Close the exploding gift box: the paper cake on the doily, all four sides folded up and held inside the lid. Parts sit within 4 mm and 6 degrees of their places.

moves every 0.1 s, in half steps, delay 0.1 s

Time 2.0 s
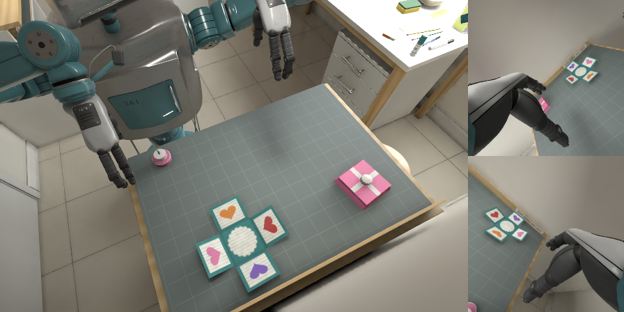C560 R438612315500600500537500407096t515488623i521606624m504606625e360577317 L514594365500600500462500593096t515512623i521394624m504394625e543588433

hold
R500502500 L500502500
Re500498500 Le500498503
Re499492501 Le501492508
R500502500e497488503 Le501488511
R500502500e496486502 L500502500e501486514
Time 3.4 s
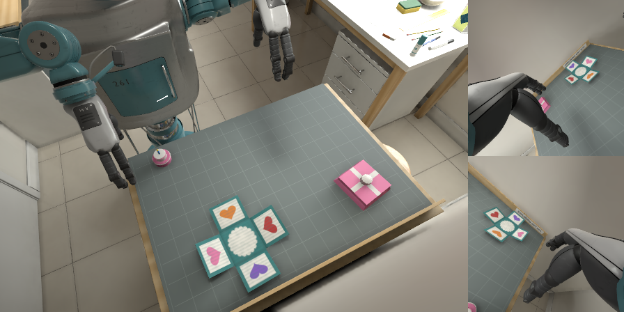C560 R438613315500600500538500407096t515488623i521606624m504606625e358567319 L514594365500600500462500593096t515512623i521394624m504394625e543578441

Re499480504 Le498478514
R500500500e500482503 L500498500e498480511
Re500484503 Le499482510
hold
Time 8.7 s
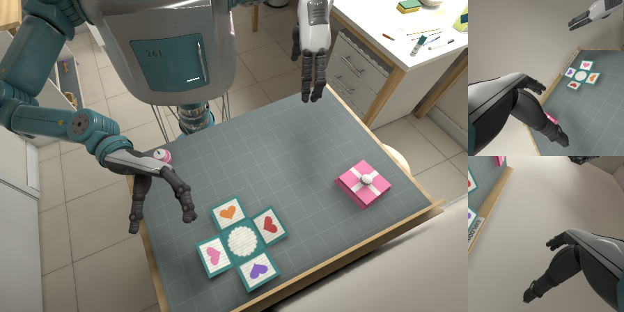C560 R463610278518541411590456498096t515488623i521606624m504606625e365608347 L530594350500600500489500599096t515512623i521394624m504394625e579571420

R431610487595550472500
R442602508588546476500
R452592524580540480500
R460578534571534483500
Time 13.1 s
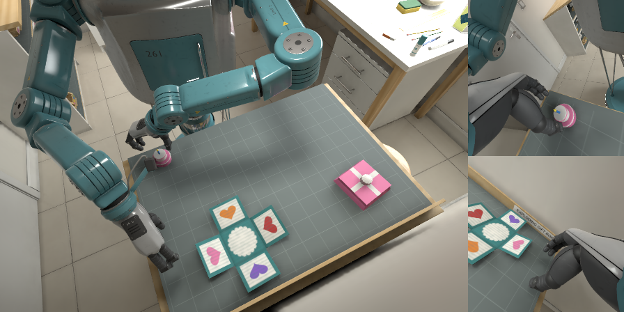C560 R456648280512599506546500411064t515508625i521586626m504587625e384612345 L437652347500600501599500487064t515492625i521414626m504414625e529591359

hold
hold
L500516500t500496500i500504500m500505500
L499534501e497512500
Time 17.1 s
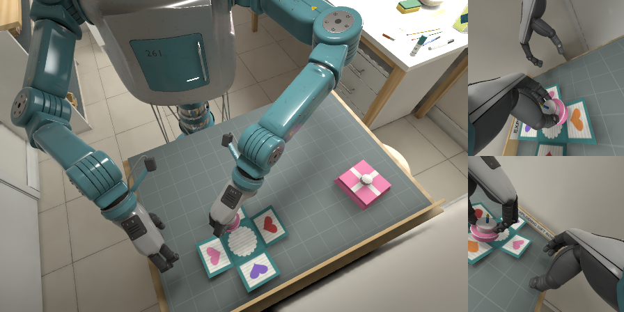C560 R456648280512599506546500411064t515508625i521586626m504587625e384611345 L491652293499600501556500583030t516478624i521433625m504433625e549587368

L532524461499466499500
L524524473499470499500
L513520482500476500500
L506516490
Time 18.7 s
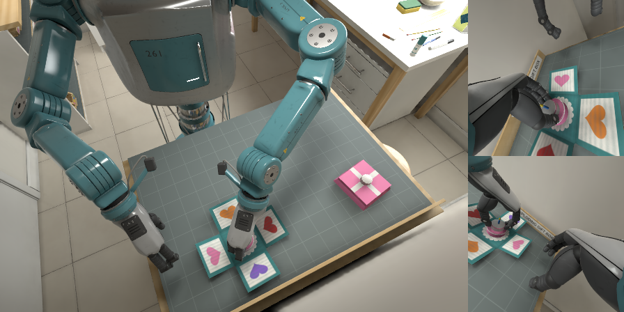C560 R456648280512599506546500411064t515508625i521586626m504587625e384612345 L498662285504600501531498595030t515478624i521433625m504433625e542590364

hold
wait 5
R501500499 Lt501497500i500502500
R504502498 Lt500499500i500501500m500501500
R505502497 Lt500501500i500499500m500499500
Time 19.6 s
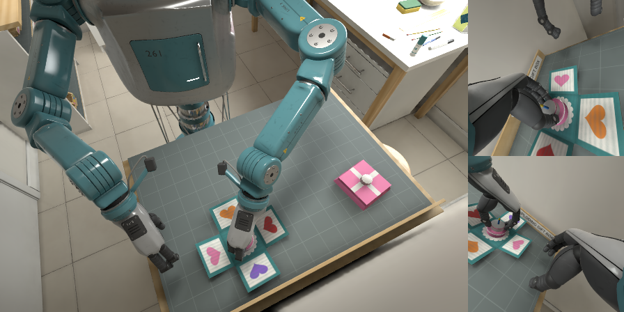C560 R456648280512599506546500411064t515508625i521586626m504587625e384611345 L498663285504600501531498595031t516478625i521433626m504433625e542590364

R504502498 Lt500501500i500498500m500498500
R504502498 Lt500502500i500497500m500497500
R504502498 L500496500t500503500i500497500m500497500
R504502498 L500486500t500507500i500491500m500490500
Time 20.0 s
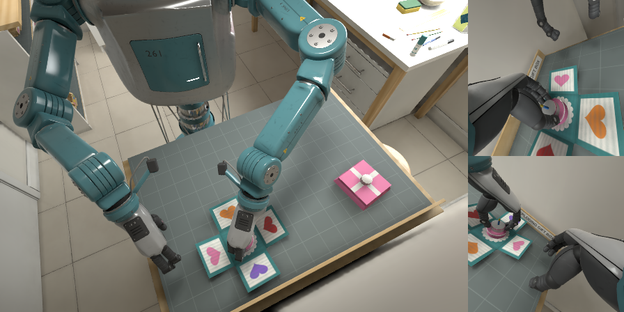C560 R457648280512599506546500411064t515508625i521586626m504587625e385611345 L498663285504600501531498595035t515480625i522430626m504430626e542590364

R504502498 L501474501500498500500t500512500i500486500m500486500
R504502498 L511458502500488503500t500511500i500486500m500486500
R506502500 L527446503499476507500t500506500e524462516
R513506498 L544450507498470509500
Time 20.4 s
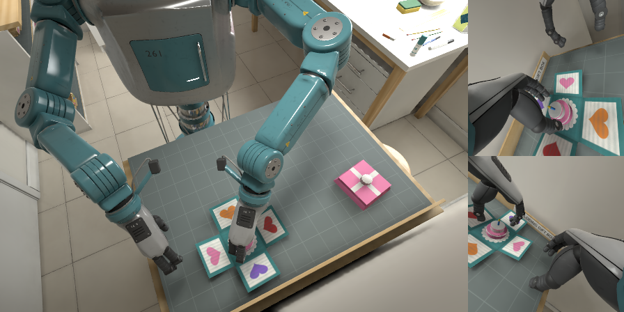C560 R458649279512599506546500411064t515508625i521586626m504587625e386611345 L499656285502600501525498597061t515492625i522416626m504415626e544588365

R518512497 L557462511499468507500
R518518497 L566476513501468508500
R514522496 L570486514499468510500
R510524498 L572502515499468507500
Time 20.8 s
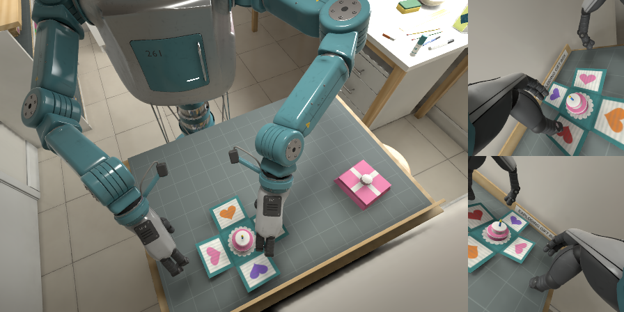C560 R461652279512599506546500411064t515508625i521586626m504587625e390612345 L512648287496600500501500600064t515493625i522414626m504413626e552582371

R507524498 L570516514499468507500
R507526498 L564530512499470507500e525512523
R506526500 L555540511499470507500e516514515
R503522500 L539542508499474507500
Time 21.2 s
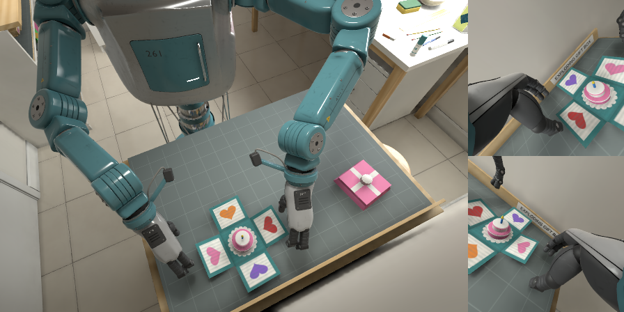C560 R463657278512599506546500411064t515508625i521586626m504587625e392613346 L526652290490599497478501598064t515493625i522414626m504413626e559584377

R501516499 L523540504500478506500
R501510499 L511530502500486503500
L503518500499492501500
R501502501
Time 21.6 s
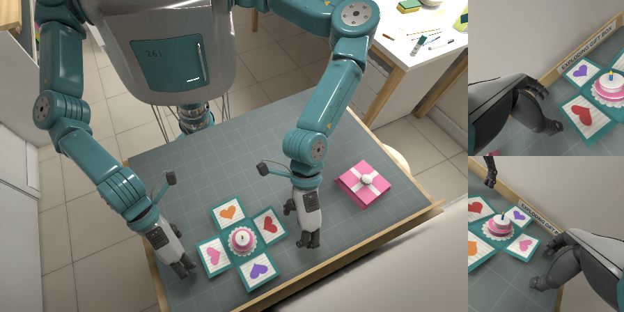C560 R464660278512599506546500411064t515508625i521586626m504587625e393615347 L530660291487599495465500594064t515493625i522414626m504413626e560588378

L500502500
hold
hold
R501516501 L499516499
R503530503 L496532499
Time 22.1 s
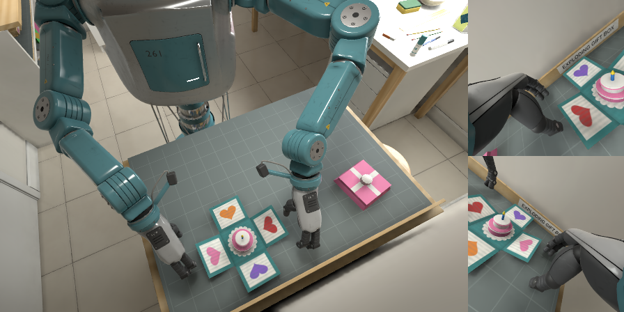C560 R464660278512599506546500411064t515508625i521586626m504587625e394615347 L531660291487599495464500593064t515493625i522414626m504413626e560589378

R504534501 L496534499
R504526501 L496526499
R507516504 L493514496
R510506506 L490504494
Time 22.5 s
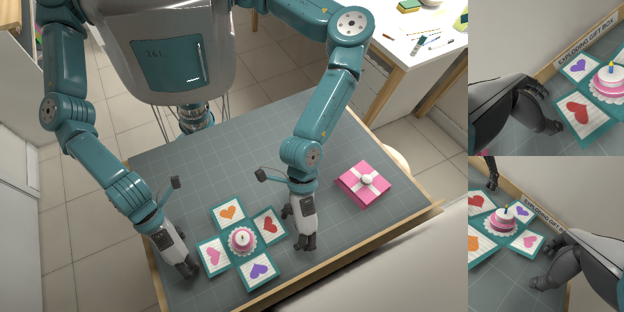C560 R465666279512599506546500411064t515508625i521586626m504587625e395617348 L530667291487599495464500593064t515493625i522414626m504413626e559592377

R510496506 L490496494
R509488505 L491490495
R512482505 L488482495
R515478508 L484478494
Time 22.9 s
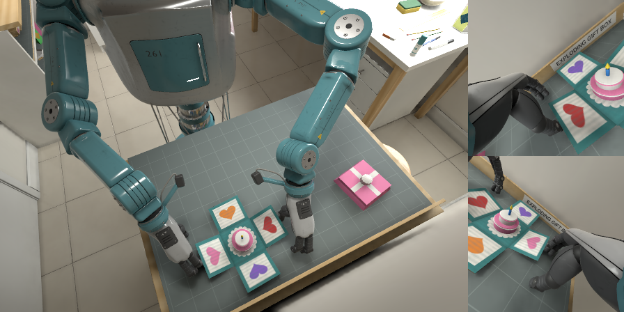C560 R466666280512599506546500411064t515508625i521586626m504587625e396617348 L528666289487599495464500593064t515493625i522414626m504413626e557592375

R519476509 L481476491e488482487
R522476511 L478476489e487480488
R525478514500500500500 L475478486e484490485
R528482514 L472480486
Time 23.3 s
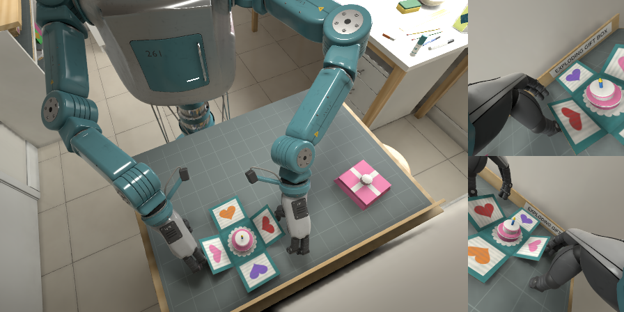C560 R470661282512599506546500411064t515508625i521586626m504587625e398616348 L524661288487599495464500593064t514493625i522414626m504413626e556589374

R529486515i501500499 L471486485
R531488517 L471488485t502500500
R531492517 L469492483
R532494515i501500500e517486499 L469494483
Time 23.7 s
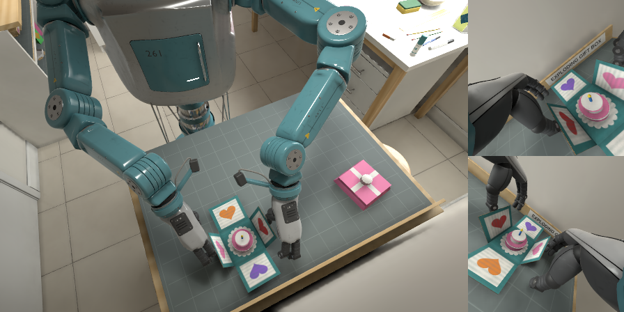C560 R476658285512599506546500411064t515507625i521586625m504587625e401614348 L518658285487599495464500593064t515493625i522414626m504413626e552588370

R526498513e514484496 L475500486t501500499
R522502511e511488499 L478502489
R516502509e510490501 L484502491
R510502506i500499501e504492498 L490502496
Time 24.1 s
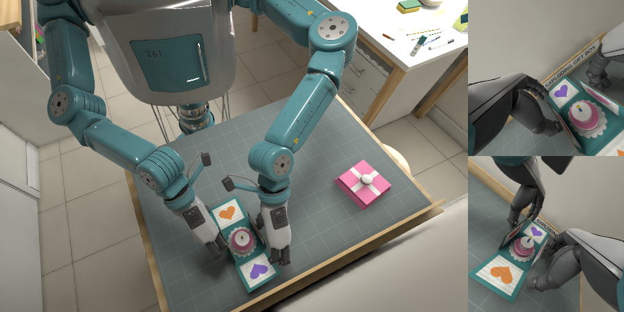C560 R482657288512599506546500411064t515507625i522587625m504587625e404612348 L512657281487599495464500593064t515493624i522414626m504413626e547589367

R502502510e491496495 L490502505
R494502516i499499501e478500494 L490502515
R486500522 L489500525t501501501
R485500529 L488500529
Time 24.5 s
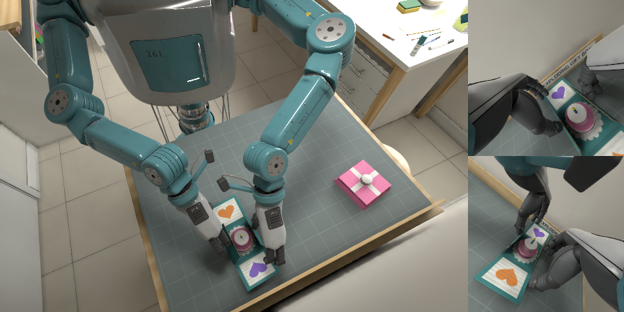C560 R483657290512599506546500411064t515507625i521586626m504587625e403611347 L510658282487599495464500593064t515492624i522414626m504413626e546589367

R485502529 L487500526
R486500522i500500499 L490500523
R483498507 L503498518
R477496493i500501499 L518498516t500499500e516490512
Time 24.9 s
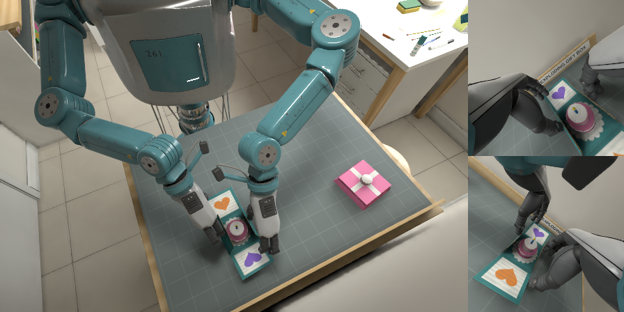C560 R480657296512599506546500411064t515507625i521585626m504587625e396613346 L507657288487599495464500593065t516493624i522414626m504413626e549588369

R465500482 L535502518
R455506476 L544506523
R452518473 L550516525t499500500
R453522477 L547522523
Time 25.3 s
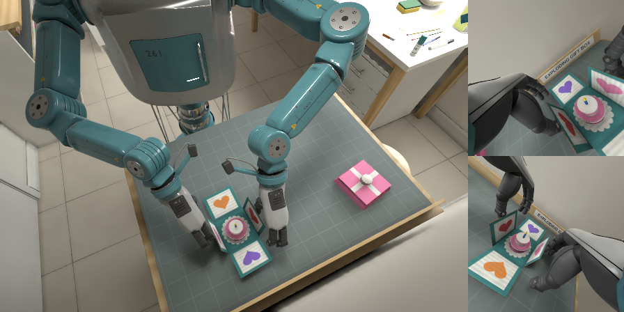C560 R472658293512599506546500411064t515507625i521586625m504587625e391613346 L514658292487599495464500593064t516493624i522414626m504413626e555587373

R458506493499490501500 L534512516501496501500
R462482507497480503500 L522494509500492503500
R466466518495474503500 L516480503499490504500
R468462525495468503500 L514474502498486506500
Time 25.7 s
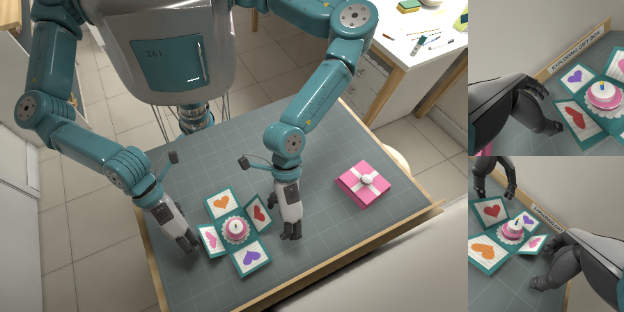C560 R463658291511599506552499415064t515507625i521586625m504587625e383614346 L521660296486599494461500592064t515493624i522414626m504413626e560588378

R472464529495464506500 L510472498499482507500e503486503
R479466530495464506500 L502472491499482507500e497484497
R488470532496464504500 L495474485499484507500
R495474533496462504500 L490474481498482509500
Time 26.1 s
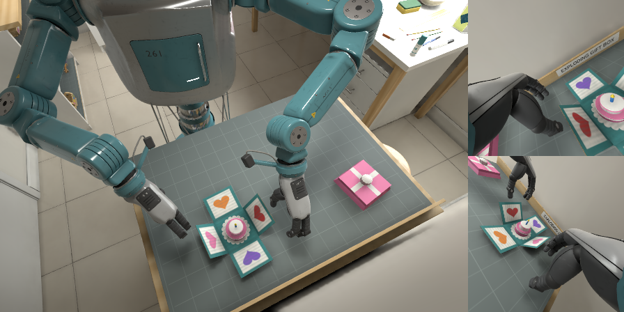C560 R457651297506600503572498430064t515507625i521586625m504587625e373611346 L523654295482598491451499587064t515493624i522414626m504413626e561586379

R502480534495462506500 L486476477498482509500
R508482534493464505500 L482480476499482507500
R513486533493464505500 L477482472499482507500
R516492533496464504500 L473486468498482506500
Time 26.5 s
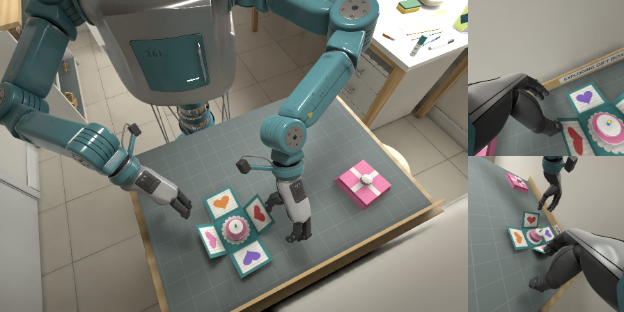C560 R457646304502600500588498453064t515507625i521586625m504587625e371609346 L520649290477597488440496580064t515493624i522414626m504413626e557585375

R521498534496462504500 L470490468496482507500
R523502534495462506500 L468494467498482509500
R525506532495464506500 L468498467499482507500
R526510531493464505500 L468502467499482507500
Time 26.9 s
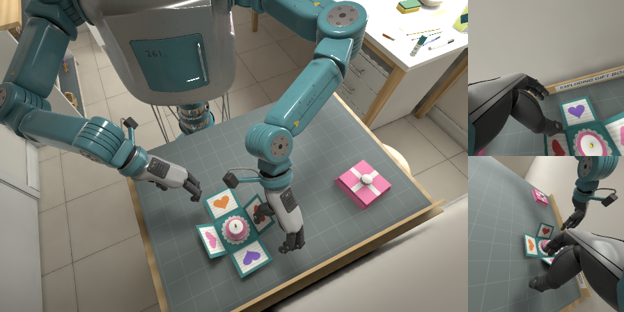C560 R461645311499600496598500479064t515507625i521586625m504587625e374608345 L514646283474595483430494571064t515493624i522414626m504413626e550585369

R527514530495464503500 L470508468496482507500e456504474
R527518527496464504500 L473512468496482507500
R525524523495464506500 L476516470499482507500
R524528521493464505500 L477524474499482507500
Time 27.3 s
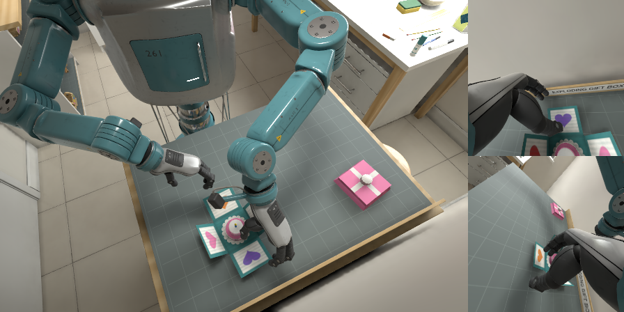C560 R467648317497600491600503506064t515507625i521586625m504587625e379609345 L507648276471593478421490561064t515493624i522414626m504413626e540587363

R521532519493464505500e530502500 L480530477496482507500
R518536516493464505500e528498498 L486532480496482507500
R513534509495468503500 L492532485498484506500
R509530505497474503500 L497530492499488504500
